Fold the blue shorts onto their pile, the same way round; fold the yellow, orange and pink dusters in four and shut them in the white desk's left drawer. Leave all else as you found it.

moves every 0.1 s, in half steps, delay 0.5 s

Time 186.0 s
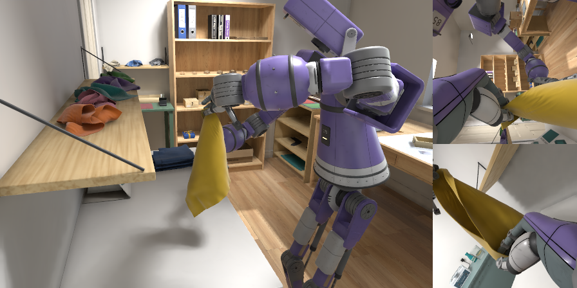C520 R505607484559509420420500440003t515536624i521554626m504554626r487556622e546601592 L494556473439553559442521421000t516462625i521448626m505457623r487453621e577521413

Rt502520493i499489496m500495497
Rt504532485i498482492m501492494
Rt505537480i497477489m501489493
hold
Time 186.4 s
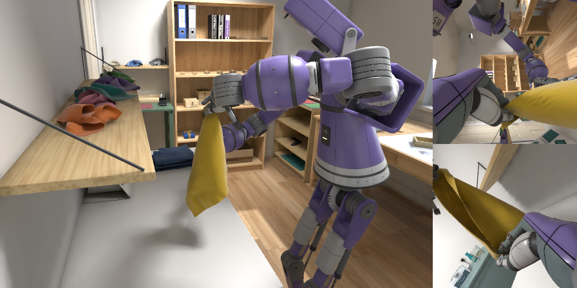C520 R505607484559509420420500440000t515537625i521550625m504548626r487549622e546601592 L494556473439553559442521421000t516462625i521448626m505457623r487453621e577521413

Rt505535481m500489494
hold
hold
hold
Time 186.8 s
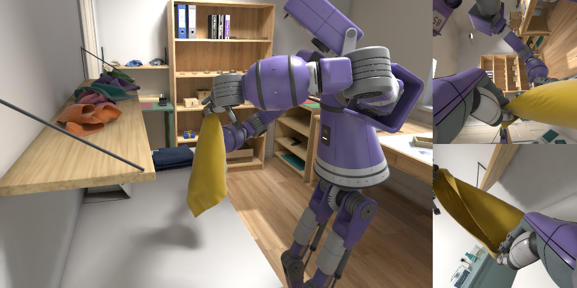C520 R505607484559509420420500440000t515540624i521550626m505548625r487547622e546601592 L494556473439553559442521421000t516462625i521448626m505457623r487453621e577521413

hold
Rt505535482
hold
R500498504502500501500 L501500498501496498500
R496496511507502504500 L503504495503486490500
R493494519514504508500 L504506493506476485500
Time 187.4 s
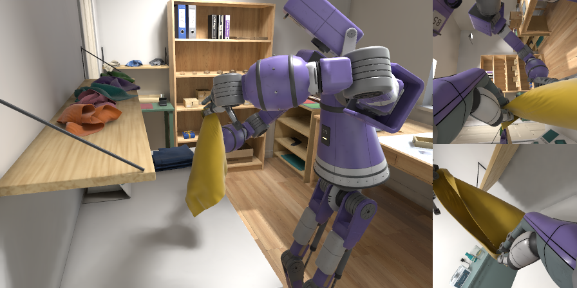C520 R505607484559509420420500440000t515541624i522550626m504547625r487547622e546601592 L494556473439553559442521421000t516462625i521448626m505457623r487453621e577521413

R492492521517504507500 L506506494507474483500
R492492521517502507500e480460535 L506506494507474483500
R491492520516502509500 L504508493507474483500
R491492520516504509500 L504508493508474482500e528506484
R493494519517504507500 L504510493508474482500
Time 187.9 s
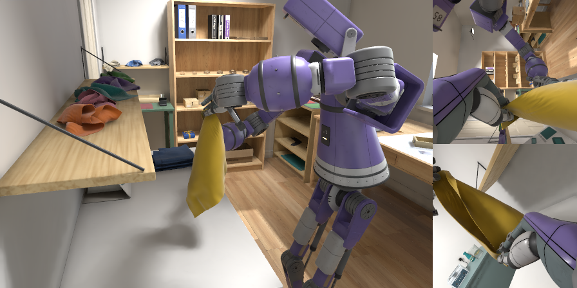C520 R504607486558513420419500441000t515542624i522551626m504548625r487547622e546600593 L494557473438555556448525418000t516462625i521448626m505457623r487453621e578521412

R493490519517504507500 L504508493507474483500
R492488518516504509500 L504508493506474485500
R492488518516504509500 L505508496507474483500
R492490518516502509500 L505510496507474483500
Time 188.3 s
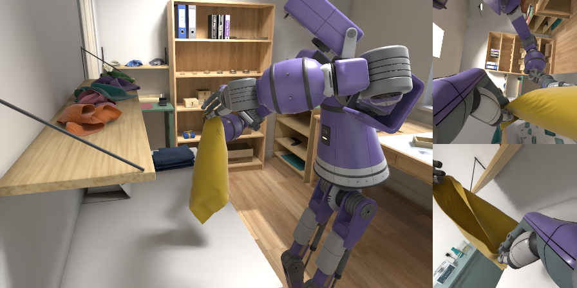C520 R502606490555527421418502443000t515542624i522551626m504548625r487547622e541591601 L495559471435561546471536411000t516461625i521448626m505457623r487453621e585521408

R492490518517502507500 L503510495507472483500
R493490517517504507500 L503510495507474483500
R493488517516504509500 L502508497508474482500
R494490515516504509500 L504510498507474483500
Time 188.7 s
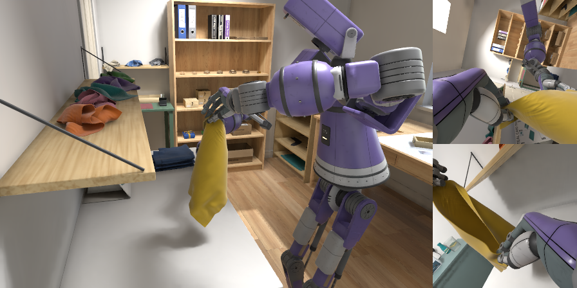C520 R501604494551537423416504446000t515542624i522551626m504547625r487547622e539585605 L496561469435566538490542410000t516461625i521448626m505457623r487453621e589521406

R493488517517504507500e489464512 L504512498507472483500
R493488517518504508500 L504512498507472483500
R491488516517502510500 L502510497507474483500
R492488514516502509500 L502510497507474483500
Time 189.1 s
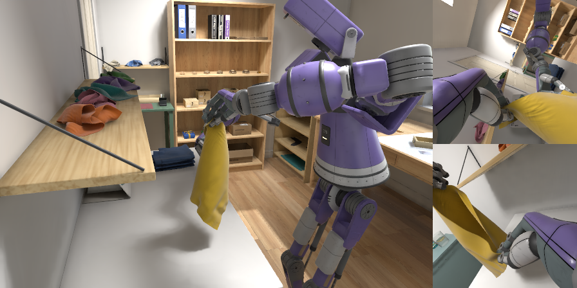C520 R499602498546550427414505449000t515542624i522551626m504547625r487547622e537576610 L497563468438573529515547413000t516461625i521448626m505457623r487453621e593519405

R493488512515504506500 L503512499507474483500
R495488513517504507500 L503512499507474483500
R494488515516504509500 L503512499507474483500
R492486514517504510500 L501512498508472482500
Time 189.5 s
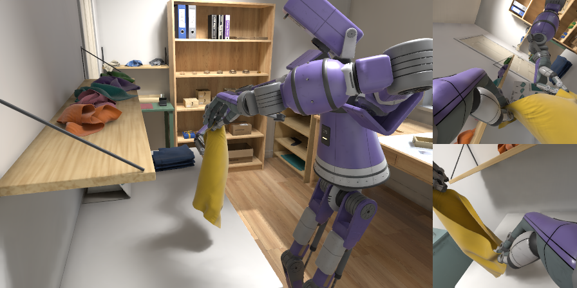C520 R497600502541561432413505452000t515542624i522551626m504547625r487547622e535570612 L497566467442579521537548420000t517461625i521448626m505457623r487453621e595516405

R492488514517504507500 L501512498508472482500
R493486512517504507500 L501512498507474483500
R493488512516502509500 L501514498507474483500
R494486510516502509500 L503512499507474483500e491484511
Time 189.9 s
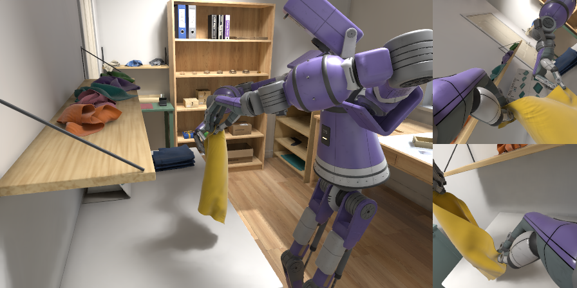C520 R496598505536570438411506455000t515543624i522551626m504547625r487547622e534566613 L498568467448584515556547432000t517461625i521448626m505457623r487453621e595512407

R494488510517504507500 L503512499507474483500e490490510
R494488510517504507500 L501512498507474483500e487500506
R492486509516504509500 L500514500507474483500e485502505
R492488509516504509500 L502518501506472482500e484504504
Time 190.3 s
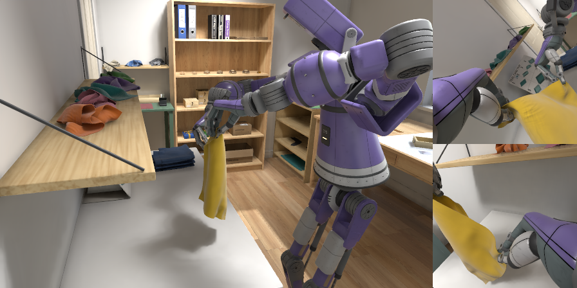C520 R494596507530578445410506458000t515543624i522551626m504547625r487547622e533564613 L499571466455589511571543445000t517461625i521448626m505457623r487453621e594509409

R492484509516504509500 L502512501507474483500e485510503
R494486510517502507500 L502514501507474483500e484514500
R495486509517502507500 L501516498507474483500e483512502
R493486508517504507500 L500518500507474483500e480514502
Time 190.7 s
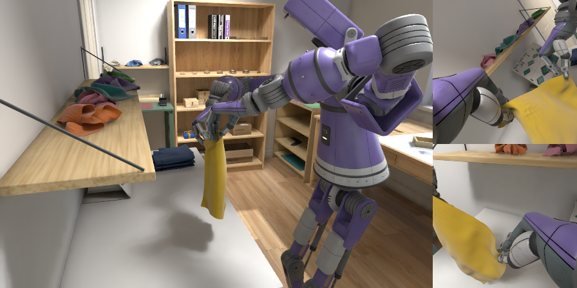C520 R492594510524586455408505461000t515543624i522552626m504547625r487547622e531560612 L499575466466594508587534464000t517461625i521448626m505457623r487453621e591507411

R492484509516504509500 L500514500507474483500e481518501
R492486509517504510500 L501516503507472483500e479520500
R493486508517504510500 L501518503507474483500e477520503
R494486506517504507500 L499518502507474483500e478520501
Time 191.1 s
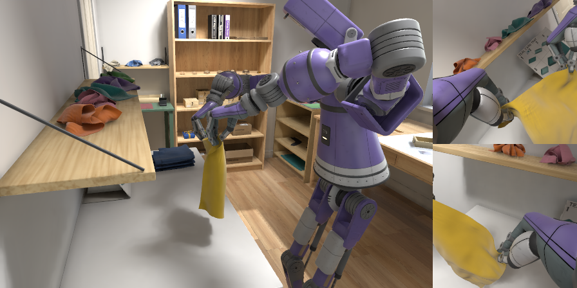C520 R491591512518591463407504463000t515543624i522552626m504547625r487547622e530558611 L500577466475597508595526480000t517461625i521448626m505457623r487453621e589509411

R494484506517504507500 L499516502507474483500e475518507
R494488506517504507500 L501520503508474482500e475510511
R495484504512502507500 L501512503505478487500
R496492502507502504500 L502508501504488493500
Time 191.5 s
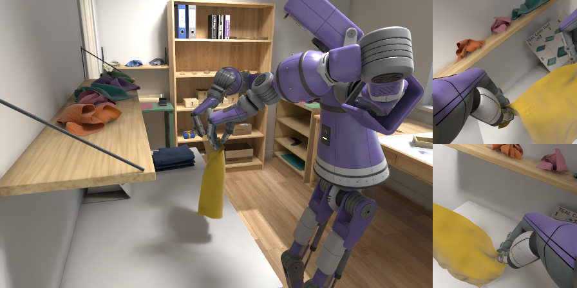C520 R489588515511596475406502467000t515543624i522552626m504547625r487547622e527554608 L501581466486599509599513502000t517461625i521448626m505457623r487453621e583513412

L500504500501496498500
hold
hold
hold
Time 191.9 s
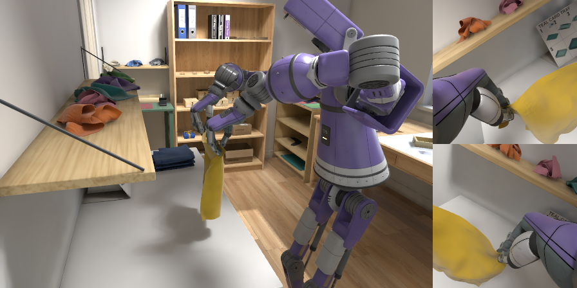C520 R488585516505599484405500469000t515543624i522552626m504547625r487547622e525552605 L501584467495599513598502519000t517461625i521447626m505458623r487453621e580516413

hold
hold
hold
hold
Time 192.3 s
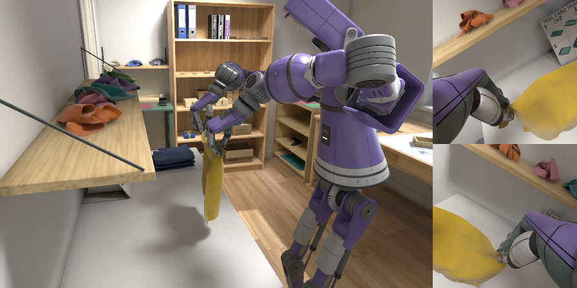C520 R487585516504599486405500470000t515543624i522552626m504547625r487547622e525551604 L501585467497599513598500522000t517461625i521447626m505458623r487453621e578515414

hold
hold
hold
hold
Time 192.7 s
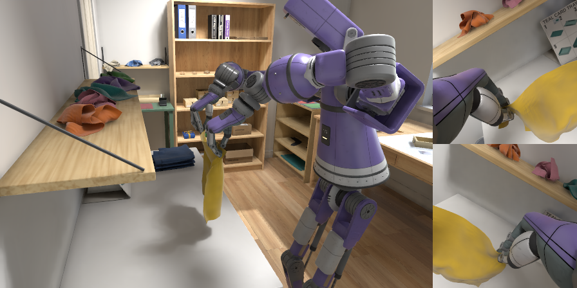C520 R487585516505599486405500470000t515543624i522552626m504547625r487547622e525551604 L501585467497599513598501522000t517461625i521447626m505458623r487453621e578515414

hold
hold
hold
hold
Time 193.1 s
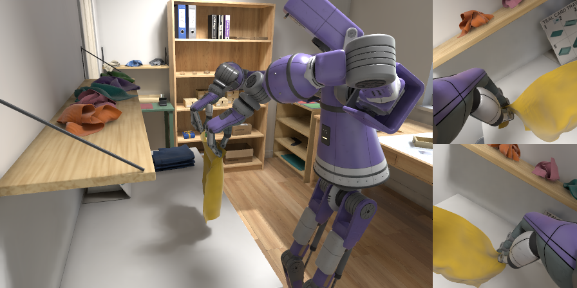C520 R487585516505599486405500470000t515543624i522552626m504547625r487547622e525551604 L501585467497599513598501522000t517461625i521447626m505458623r487453621e578515414

R499500502 L501500498
R500500504 L501500494
R499500506 L502500492
R499500506 L501498494
R498500508 L501498494
R498500508 L501500494
R498500508 L502500492
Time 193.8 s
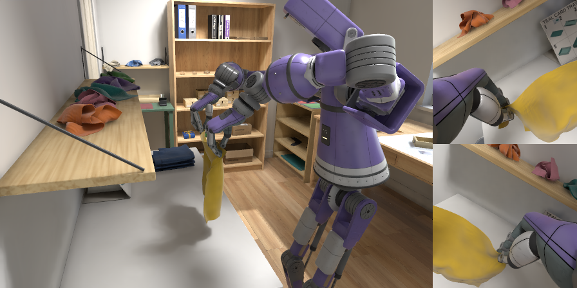C520 R487585517505599486405500470000t515543624i522552626m504547625r487547622e525551604 L501585466497599513598501522000t517461625i521447626m505458623r487453621e579516414

L503500495
R498500503 L502500497
hold
hold
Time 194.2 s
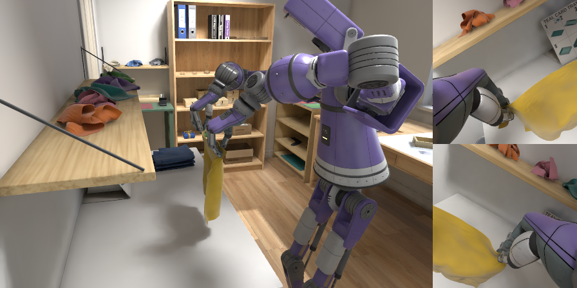C520 R487585518505599486405500470000t515543624i522552626m504547625r487547622e525551605 L501585465497599513598500522000t517461625i521447626m505458623r487453621e579516413

hold
hold
hold
hold
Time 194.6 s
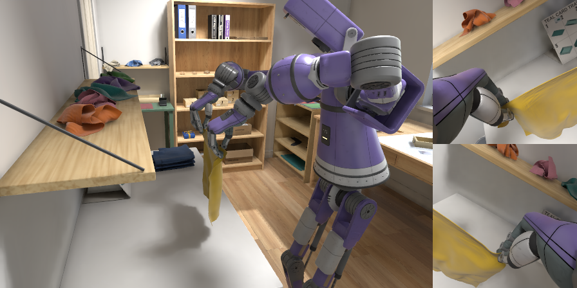C520 R487585519505599486405500470000t515543624i522552626m504547625r487547622e526551606 L502585464497599513598501522000t517461625i521447626m505458623r487453621e580516413

hold
hold
hold
hold
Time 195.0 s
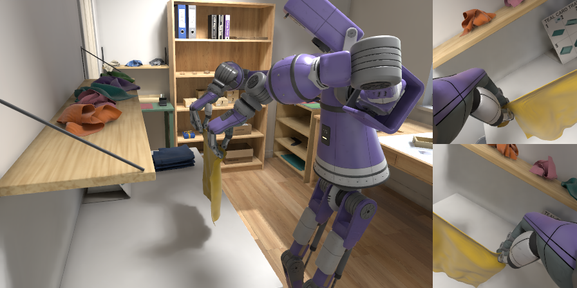C520 R487585519505599486405500470000t515543624i522552626m504547625r487547622e526551606 L502585464497599513598501522000t517461625i521447626m505458623r487453621e580516413

hold
hold
hold
hold
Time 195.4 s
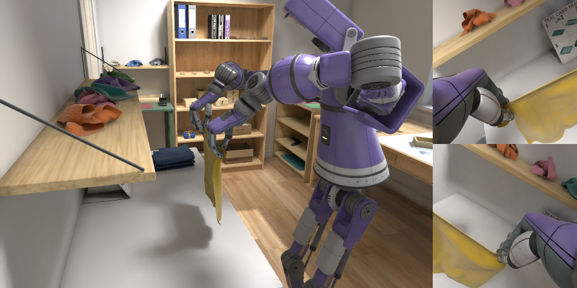C520 R487585519505599486405500470000t515543624i522552626m504547625r487547622e526551606 L502585464497599513598501522000t517461625i521447626m505458623r487453621e580516413

hold
hold
B500502499
B499506496
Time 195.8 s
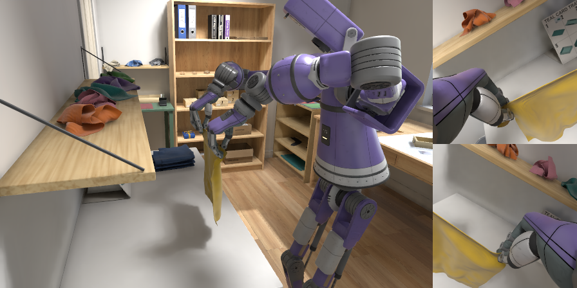C520 R487585519505599486405500470000t515543624i522552626m504547625r487547622e526551606 L502585464497599513598501522000t517461625i521447626m505458623r487453621e580516413

R501500498 B499511493
B498515489
B498519486
B497522484
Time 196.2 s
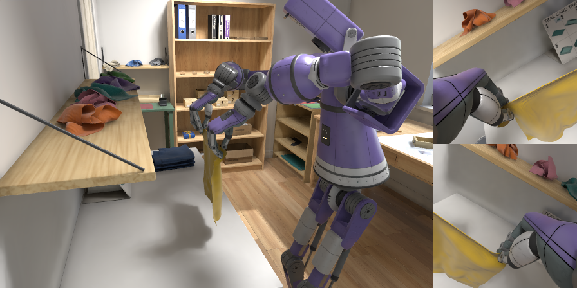C520 R487585519505599486405500470000t515543624i522552626m504547625r487547622e526551606 L502585464497599513598501522000t517461625i521447626m505458623r487453621e580516413

B497526481
B496529479
B496533477
B496535475
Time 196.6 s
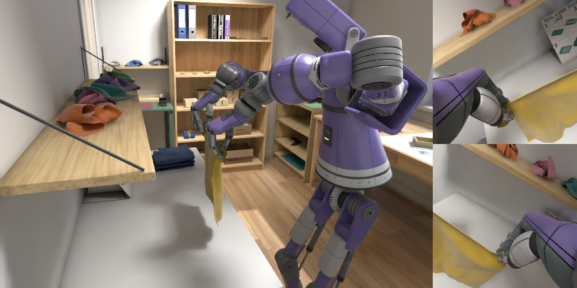C520 R488585518504599486404500472000t515543624i522552626m504547625r487547622e530551603 L502585462497599513598500520000t517461625i521447626m505458623r487453621e579516408

B496537474
B496538472
B496540471
B495541471
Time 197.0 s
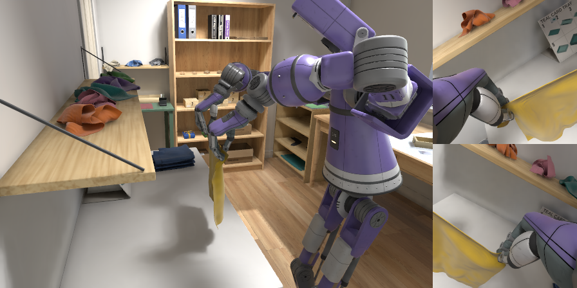C520 R492585514503599486403500477000t515543624i522552626m504547625r487547622e540551597 L503585458498599513599500514000t517461625i521447626m505457623r487453621e577516399

B495541472
B495540472
B496539471
B496539472
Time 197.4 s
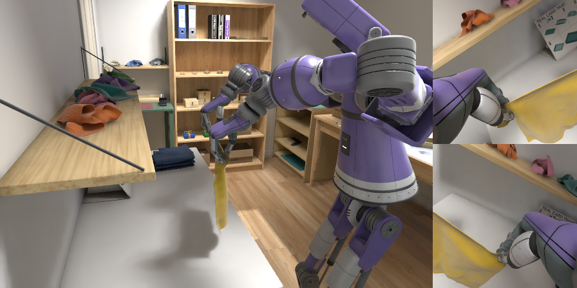C520 R498585509502599485401500485000t515543624i522552626m504547625r487547622e552551587 L504585452499599513600500507000t517461625i521447626m505457623r487453621e573516388

B496537474
B496535475
B496531477
B497529479
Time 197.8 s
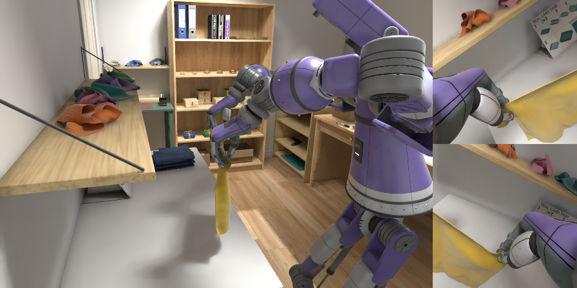C520 R503585503501599485400500492000t516543624i522552626m504547625r487547622e560551579 L505585446500599513600501500000t517461625i521447626m505457623r487453621e570516378

B497525482
B497522485
B498518487
B498514490
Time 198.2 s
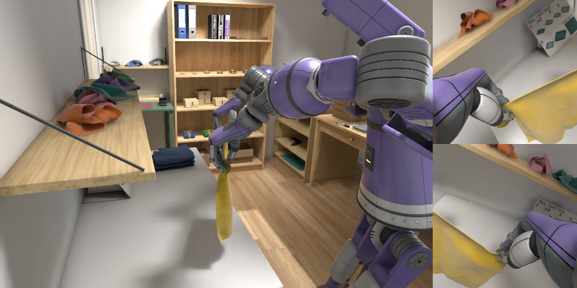C520 R508585496500599485400500500000t516543624i522552626m504547625r487547622e573551566 L505585439501599514600501491000t517461625i521447626m505457623r487453621e563516365

B499509493
B499505496
hold
hold
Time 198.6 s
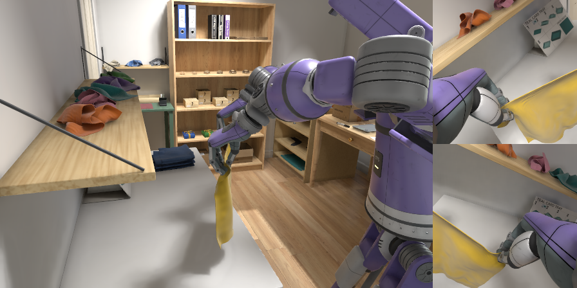C520 R510585492499599485400500505000t516543624i522552626m504547625r487547622e578551559 L505585435501599513599500486000t517461625i521447626m505457623r487453621e560516359

hold
hold
hold
R518510481500506500500 L506510482500506500500
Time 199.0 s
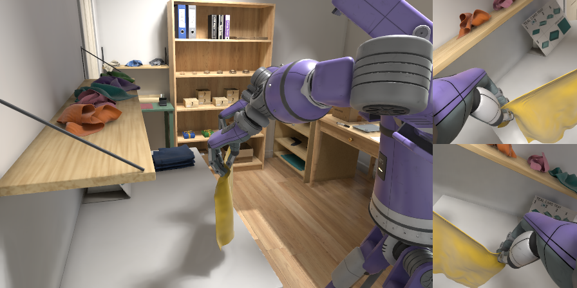C520 R511585491499599486400500507000t516543624i522552626m504547625r487547622e580551557 L505585434502599513599501484000t517461625i521447626m505457623r487453621e559516357

R536518461499514497500 L510518467499514497500
R546524448499516497500 L513524457499516497500
R544522447499516497500 L513522457499516497500
R545524450499518497500 L513524457499516497500e528536456
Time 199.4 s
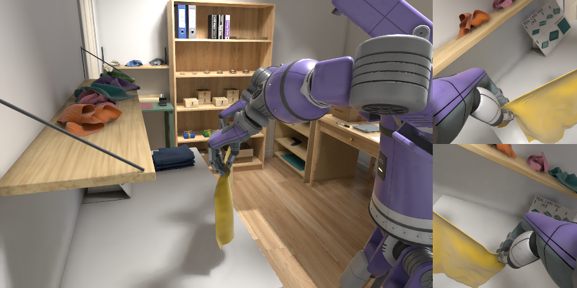C520 R511585491499599485400500507000t516543624i522552626m504547625r487547622e580551557 L505585434502599513599501484000t517461625i521447626m505457623r487453621e559516357

R544524452500518496500 L513524457500516496500e530538457
R545524450500516496500 L512524456500516496500
R543524449500516496500 L511522458499518497500
R545524450499516497500 L512524459499518497500
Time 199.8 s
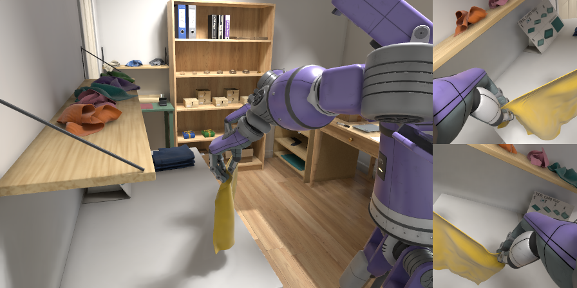C520 R518588483499599485401501515000t516543624i522552626m504546625r487547622e576554553 L507588428504599513597499476000t517461625i521447626m505457623r487453621e563520350

R540524454499516497500 L510524462499516497500e525532473
R510528478499510497500 L492528482499508497500e499528495
R478534501499504495500e500510500 L470534504499504495500
R457538519497500494500e510506515 L457538519
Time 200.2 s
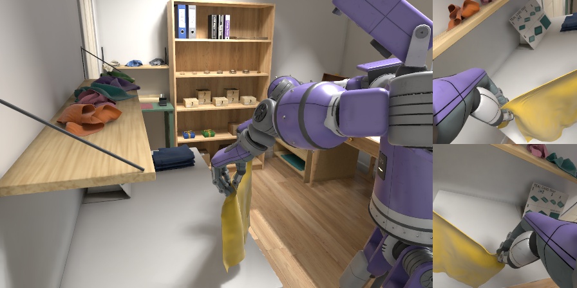C520 R527593473499599485404504527000t516543624i522552626m504546625r487547622e569557545 L509593419508599512594497465000t517461625i521447626m505457623r487453621e569526342

R453536521e513506514 L453536521498500496500
R457538519499500497500e513512510 L458538517
R458538517e510512506 L458536517
R455540518e509512505 L455540518
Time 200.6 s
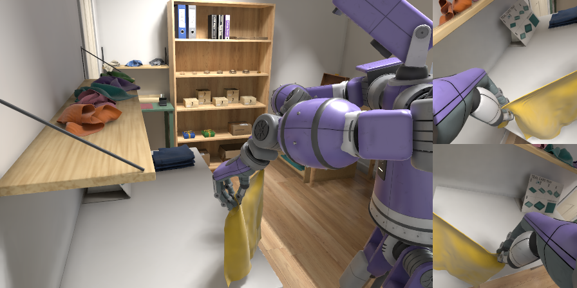C520 R532599466500599484407505536000t516543624i522552626m504546625r487547622e565561539 L510598413511599511590495457000t517461625i521447626m505457623r487453621e569531340

R456542521 L454542520
R453538521 L454538520
R456540521 L457538519
R458540517 L458540517
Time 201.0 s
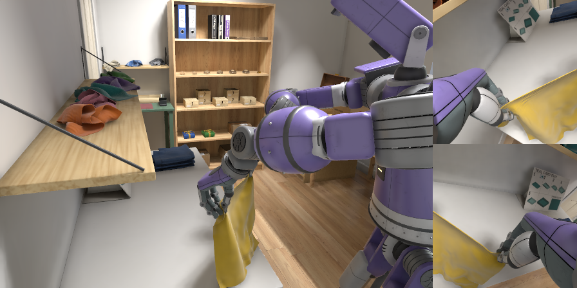C520 R523606470503599483407509536000t516543624i522552626m504546625r487547622e568563541 L501606417513599509590492456000t517461625i521447626m505457623r487453621e561532348

R458538517501500503500 L458540517501500503500
R459538518501500505500 L458540517
R459540518 L458538517502500504500
R460538516 L460538516501500505500
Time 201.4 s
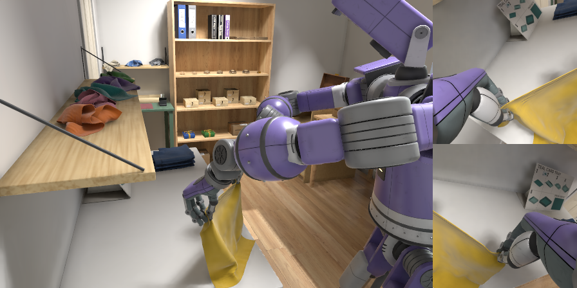C520 R515614473503599483407509536000t516543624i522552626m504546625r487547622e568565542 L493613421514599509590492456000t517461625i521447626m505457623r487453621e555536354

R460538516501500503500e494508490 L460538516
R462538517501500505500e497508489 L460540516501500505500
R463538516502500508500e498512487 L463540516503498506500
R466540515502502508500e499516486 L464538514504498509500
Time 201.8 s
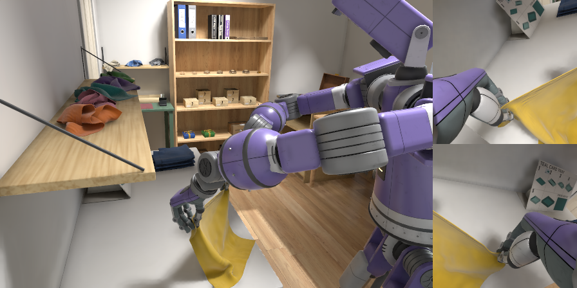C520 R506622477502599484407508535000t516543624i522552626m504546625r487547622e569568541 L484621424513599510590492456000t517461625i521447626m505457623r487453621e550542362

R470540512503502506500 L470540512503500506500
R481524510 L479524509
R492508502501500503500 L491508504501500503500
hold
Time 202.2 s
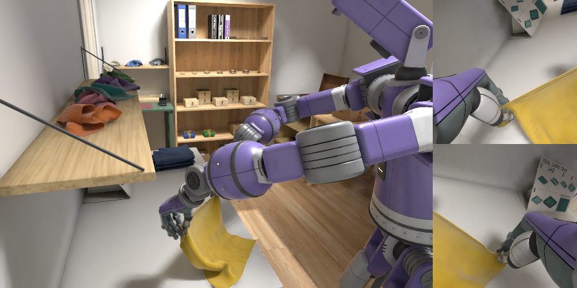C520 R498630481500599484407505535000t516543624i522552626m504546625r487547622e568570539 L476630428511599510590495456000t517461625i521447626m505457623r487453621e546550370

hold
hold
hold
hold
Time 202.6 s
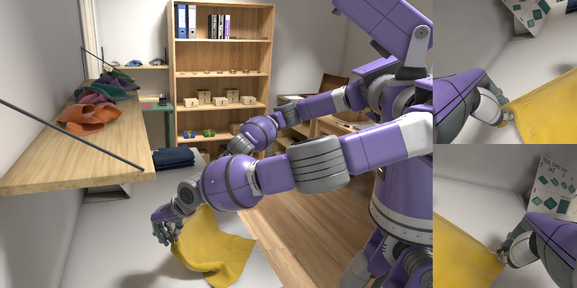C520 R492637483496599486407501536000t516543624i522552626m504546625r487547622e568573536 L469637431506599513590500456000t517461625i521447626m505457623r487453621e545558377

hold
R499498502 L500498500
R499494502 L498496499
Re495506509 L498494499e490490490
R498496499e489516515 Le484488479
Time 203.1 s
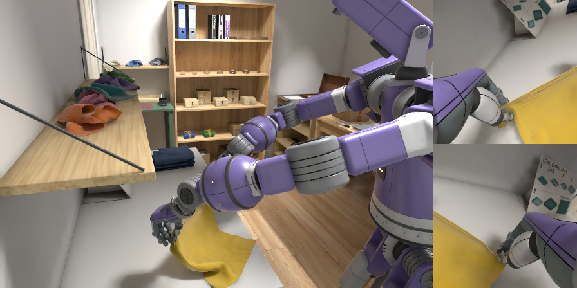C520 R492637483495599486407500536000t516543624i522552626m504546625r487547622e568573536 L469637431506599513590501456000t517461625i521447626m505457623r487453621e545558377

Re485526519 L500500500500500500500e481496473
R497492501501500503500e484526521 L497492501e483498469
Re483532522 Le485504470
Re482536519 Le487510471
R498496499e484534516 L500496500e490512473
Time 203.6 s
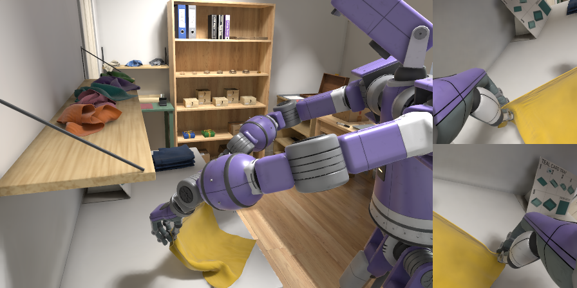C520 R491636483495599486407500536000t516543624i522552626m504546625r487547622e568573536 L469636431505599513590501456000t517461625i521447626m505457623r487453621e544557377

Re486530513 Le492514477
R500500500e488526509 L500500500e494516483
R500502500e491522508 Le495516488
R500502500e493514505 L500502500
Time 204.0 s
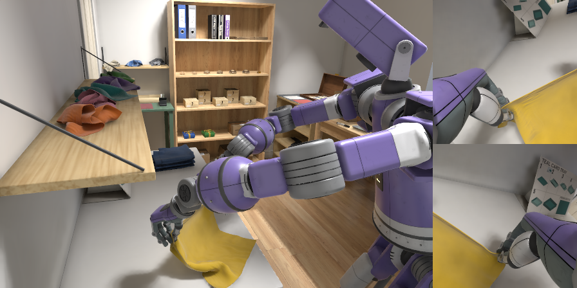C520 R492637483495599486407500536000t516543624i522552626m504546625r487547622e565580540 L469637431505599513590501456000t517461625i521447626m505457623r487453621e541557371

Re496508502
R500500500
L500500500
hold
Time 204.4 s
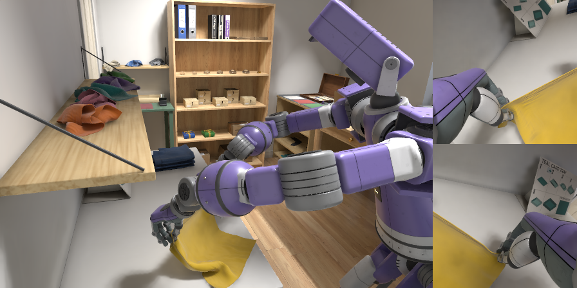C520 R492637483494599487407500536000t516543624i522552626m504546625r487547622e562586543 L469637431505599513590501456000t517461625i521447626m505457623r487453621e539560367

hold
hold
R491506504 L490506506
R479510509 L479510509501500503500
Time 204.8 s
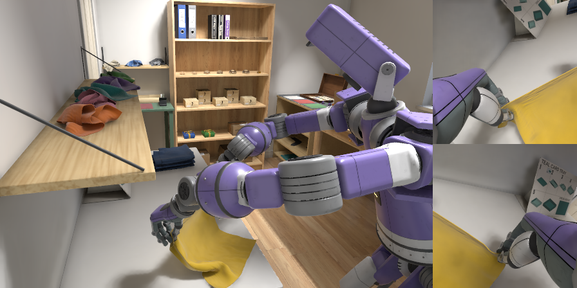C520 R491636483494599486407499536000t516543624i522552626m504546625r487547622e561588544 L469636431505599513590501456000t517461625i521447626m505457623r487453621e539561365

R472514512501500503500 L474512513
R472514512 L472512512501500503500
R475512511502500504500 L474512513502500504500
R475510511 L472512512
R475512511502500504500 L475512511501500503500
